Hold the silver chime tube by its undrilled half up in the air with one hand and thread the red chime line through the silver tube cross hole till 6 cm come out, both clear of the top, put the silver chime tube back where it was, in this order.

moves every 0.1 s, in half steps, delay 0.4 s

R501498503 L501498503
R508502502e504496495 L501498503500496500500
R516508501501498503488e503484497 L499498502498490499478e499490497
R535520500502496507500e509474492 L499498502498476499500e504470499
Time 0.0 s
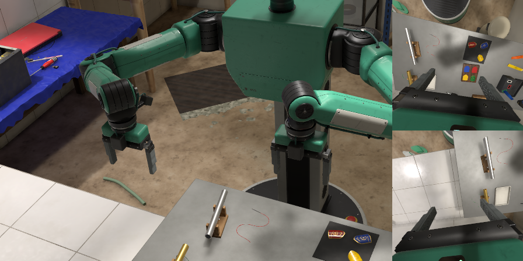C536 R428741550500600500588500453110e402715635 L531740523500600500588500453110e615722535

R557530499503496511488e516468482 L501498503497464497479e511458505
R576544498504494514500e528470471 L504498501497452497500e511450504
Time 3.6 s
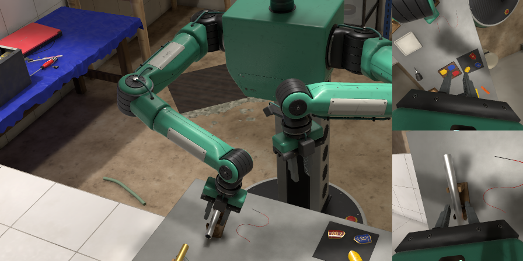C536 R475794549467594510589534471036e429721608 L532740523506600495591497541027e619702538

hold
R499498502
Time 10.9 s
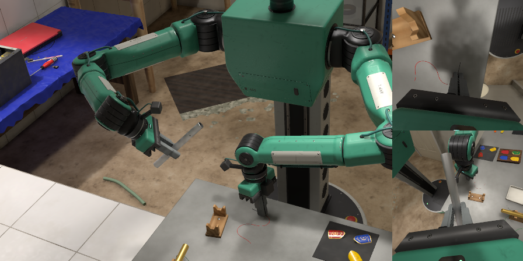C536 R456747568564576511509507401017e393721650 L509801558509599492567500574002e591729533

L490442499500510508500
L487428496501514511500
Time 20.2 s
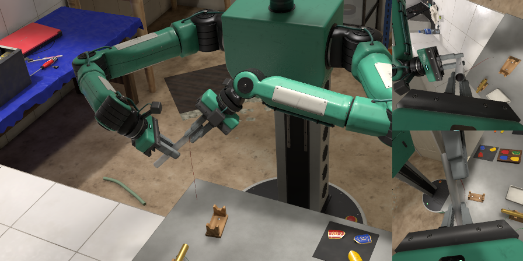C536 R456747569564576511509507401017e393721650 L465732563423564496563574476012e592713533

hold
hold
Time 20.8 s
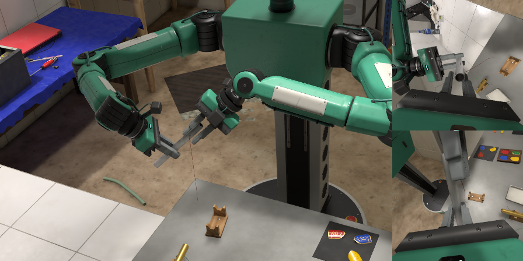C536 R456747568564576511509507401017e393721650 L465732563423564496563574476022e592713533

L503506530502500501500
L502508534
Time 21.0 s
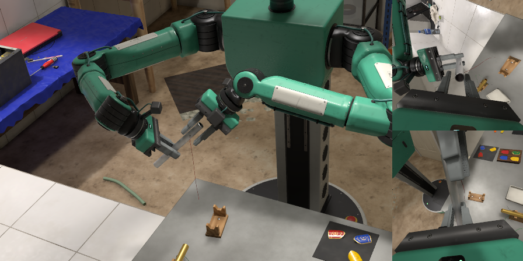C536 R456747568564576511509507401017e393721650 L465732563423564496563574476033e592713533

L502508534503502499500
L504506528
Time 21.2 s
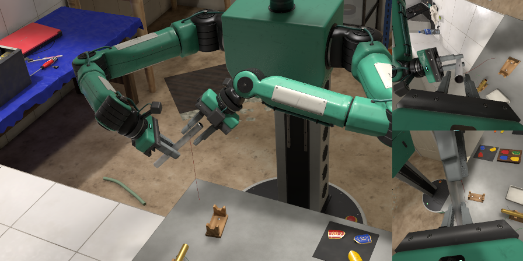C536 R456747568564576511509507401017e393721650 L465732565423564496563574476033e591713533

L504504520e498498499
L503502511
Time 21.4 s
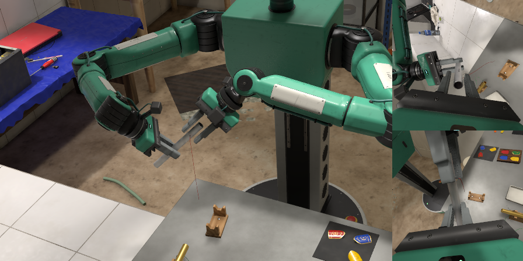C536 R456747569564576511509507401017e393721650 L465733568423564496563574477033e591713533

hold
hold
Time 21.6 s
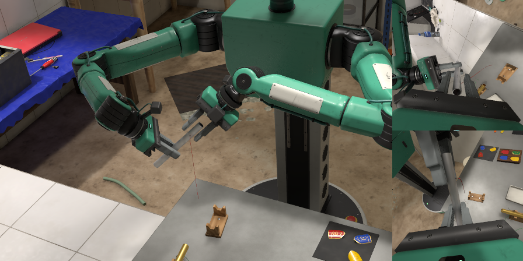C536 R456747569564576511509507401017e393721650 L465734572424565498563574477033e589714533

hold
L503498503500500500467
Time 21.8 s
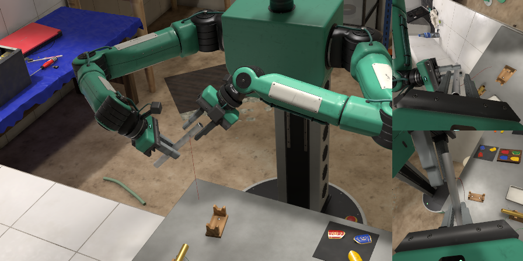C536 R456747569564576511509507401017e393721650 L465735573424565498563574477033e589713533

hold
hold
hold
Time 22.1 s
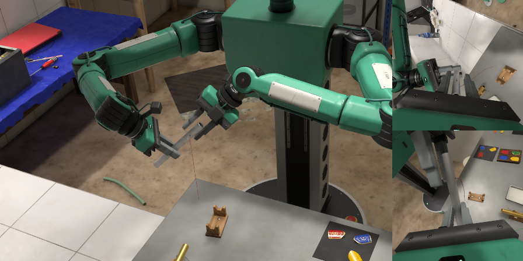C536 R456747569564576511509507401017e393721650 L465735573424565498563574477033e589713533

hold
hold
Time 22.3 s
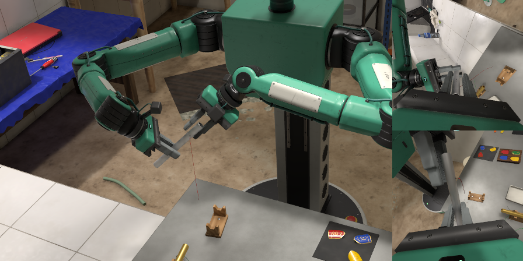C536 R456747568564576511509507401017e393721650 L465735573424565498563574477014e589713533

hold
L501500503500500500509
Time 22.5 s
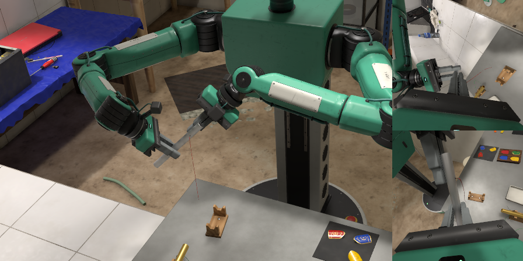C536 R456747569564576511509507401017e393721650 L465735573424565498563574477002e589713533

hold
L503500509
L504500516
L505502525
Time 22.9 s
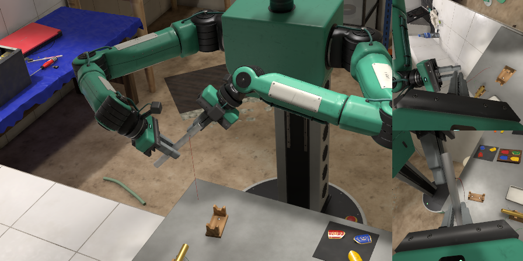C536 R456747569564576511509507401017e393721650 L465735573424565498563574477002e589713533

L505504531
L505506537
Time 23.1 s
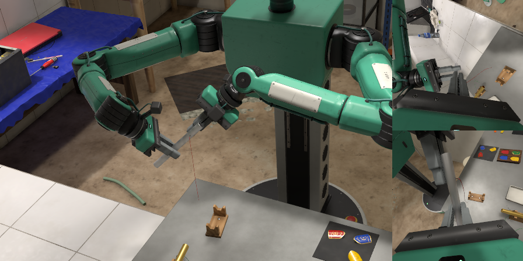C536 R456747569564576511509507401017e393721650 L465735573424565498564574477002e589713533

L505506537
L507506538
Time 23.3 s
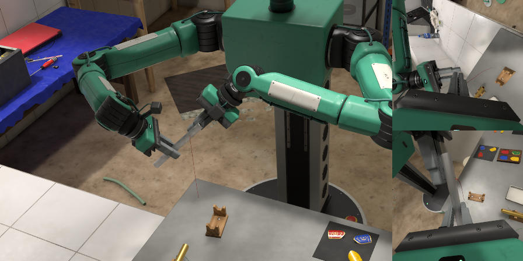C536 R456747568564576511509507401017e393721650 L466735575424565498563574477002e588713533

L507506538
L506506533
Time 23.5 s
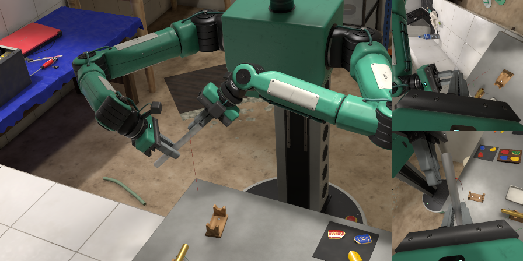C536 R456747569564576511509507401017e393721650 L466736580424565498563574477002e586713533

L504504528
L504502520
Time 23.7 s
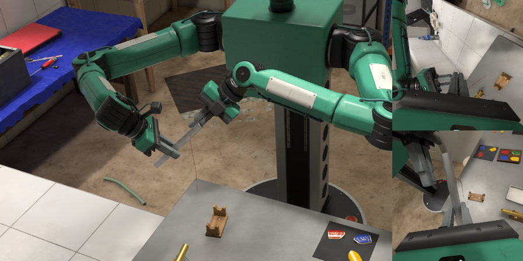C536 R456747569564576511509507401017e393721650 L466737583424565498564574477002e585713533

L504500514
L502498507499500502500
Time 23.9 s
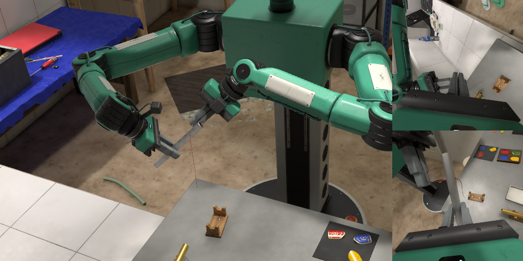C536 R456747569564576511509507401017e393721650 L467738587424565498563574477002e582714534

hold
hold
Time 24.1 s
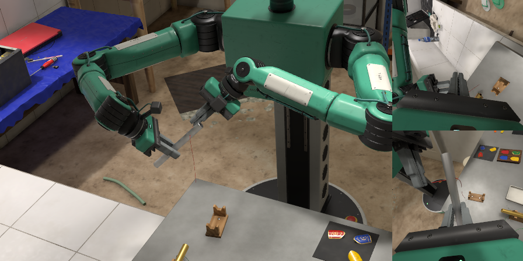C536 R456747569564576511509507401017e393721650 L467738589424565498564574477002e581714534

hold
hold
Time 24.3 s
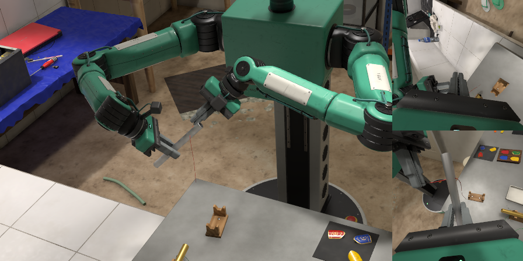C536 R456747569564576511509507401017e393721650 L467738590424565498563574477002e581714534

L504498501500500500519
L506498502
L508494502500500500528
L517486505
L529478507
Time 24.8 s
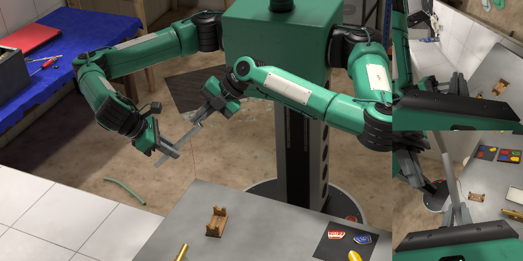C536 R456747569564576511509507401017e393721650 L467738590423564498563574477002e581714534

R504502499494496505500 L547472504499500497500
R507506498490488512500 L564472497500500492531
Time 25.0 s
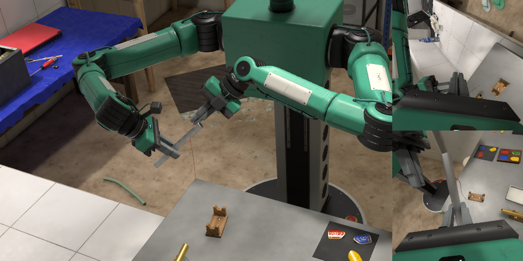C536 R456747569564576511509507401017e393721650 L468738590424564498563574477002e581714534

R510512495483476522500 L581476483500500485500e575466502
R512520489479468529500 L594486468502500480532
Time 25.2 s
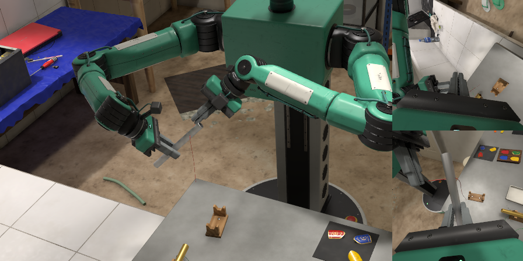C536 R456747568564576511509507401017e393721650 L469737590424564498563574477004e582713534

R512522489478462531500 L602494454501500475500
R510522488479458533500 L605502444501500469532
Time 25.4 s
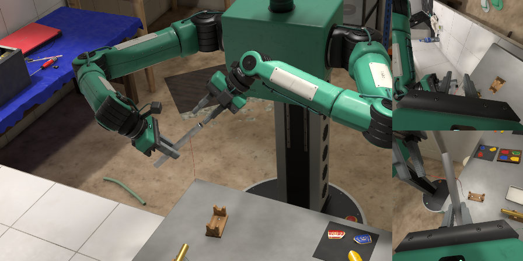C536 R455748568563577511510505401017e393721650 L473734591424565497564573477030e585711533

R510522488481458534500 L598504447503500471500
R510522488485456535500 L585502455502500473500
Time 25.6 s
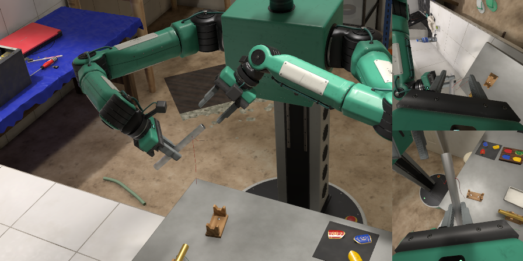C536 R457750567554583511521499402017e395719647 L484731588429570497568569477067e598706534

R509520490487456534500 L560500468501500482500e550496513
R507520490490454532500 L538500480500500487500e529496509
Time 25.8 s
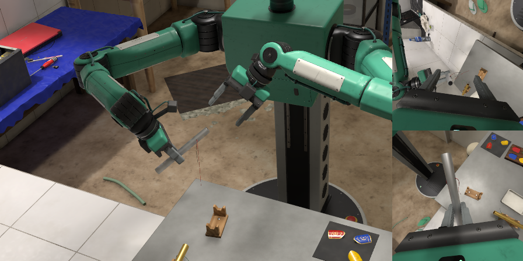C536 R457752566545588511531496405017e396718645 L492731584433575498573564477083e604706534

R507518490494454534500 L519500491e515498505
R507518490498454535500
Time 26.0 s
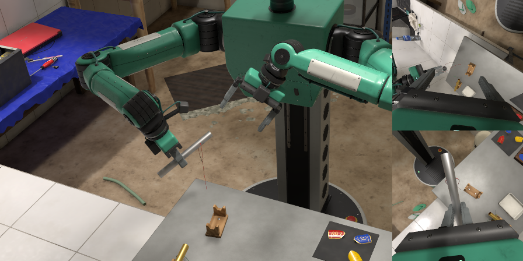C536 R458754565532594511547495412017e398716641 L502732578442581498579556477110e614705536

R510516488500456534500e541474454 L501500503501500498500
R510518488503456532500e545464455
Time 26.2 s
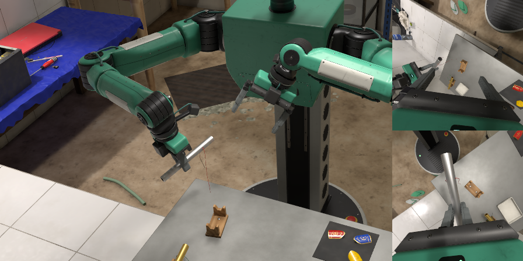C536 R459757563518598511561498421017e401714636 L509732574448585498583551477110e620705537

R509522490505460531500e546456460 L499498502
R510528488506464527500e543472463 L499498502
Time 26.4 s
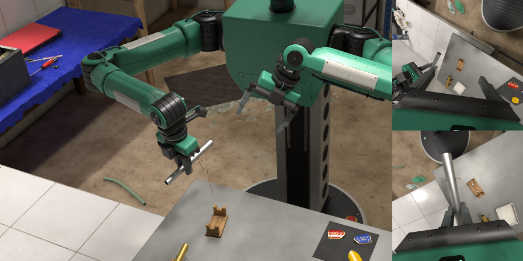C536 R460759562500599511576507436017e406711630 L511732572450586498584549477110e622704538

R510542486505478518500
R513558485503488509500
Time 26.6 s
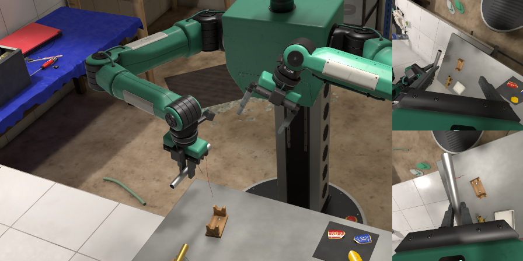C536 R461761561490599511583514446017e408710627 L512732572450587498585548477110e622704538

R515564484
R517562484
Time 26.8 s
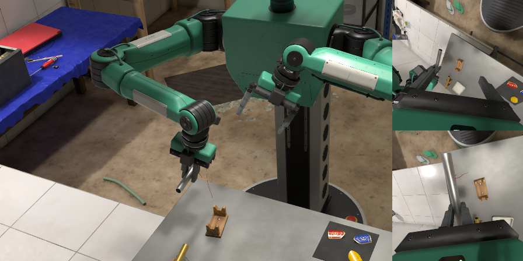C536 R462764559476597510588526460017e413705623 L511732572450587499585548477110e622704538

R521556486
R524546484
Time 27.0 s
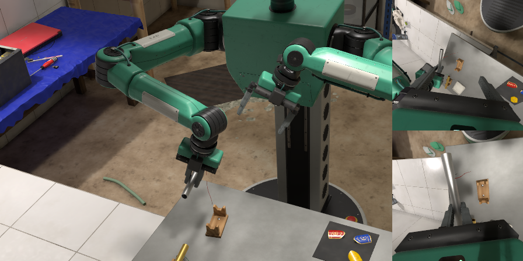C536 R463768557468594510589533469017e417704620 L512732572450587498585548477110e622704538

R528536484
R530530484
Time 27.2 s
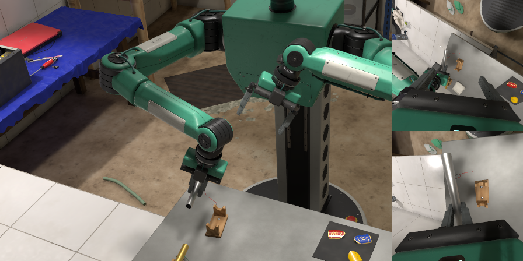C536 R464775555467594510589535471017e419708617 L511732572450587499585548477110e621704538

R527530487
R523528488
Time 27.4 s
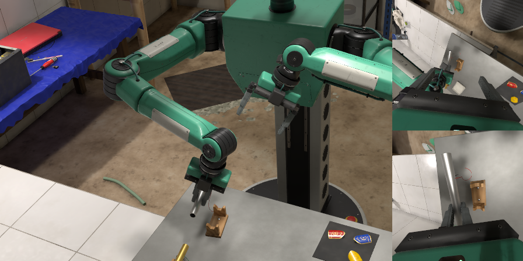C536 R467781554467594510589535471017e421712614 L511732572450587499585548477110e621704538

R514526494
R509522499
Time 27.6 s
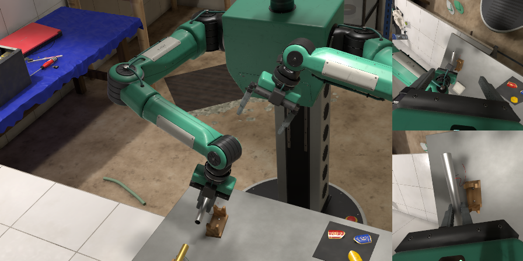C536 R469785552467594510589535471017e424714612 L511732572450587499585548477110e621704538

R502516501
R499510502
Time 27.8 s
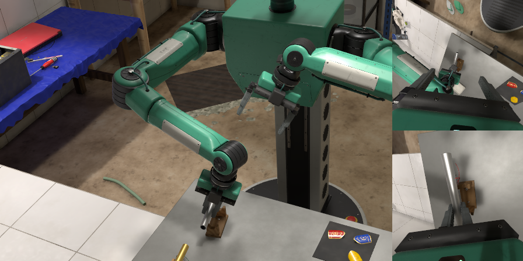C536 R473789550467594510589535471017e427716610 L512732572450587499585548477110e621704538

R499508502
hold
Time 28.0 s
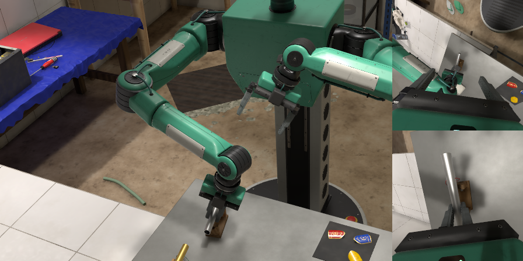C536 R474792549467594510589535471017e429718608 L512732572450587499585548477110e621704538

R501502503
hold
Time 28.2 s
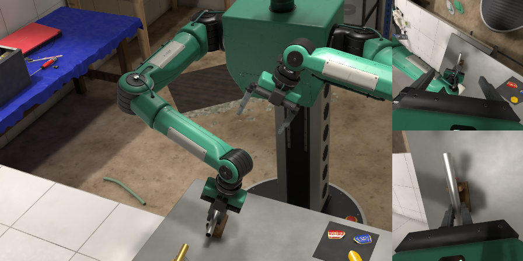C536 R475794548467594510589534471017e430720608 L512732572450587499585548477110e621704538

R501500503
hold
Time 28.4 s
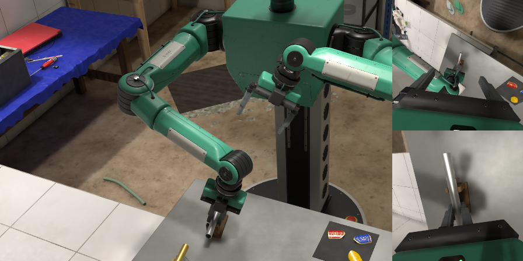C536 R475795548467594510589534471017e430720608 L512732572450587499585548477110e621704538

hold
hold
L499498504
hold
hold
L499498504
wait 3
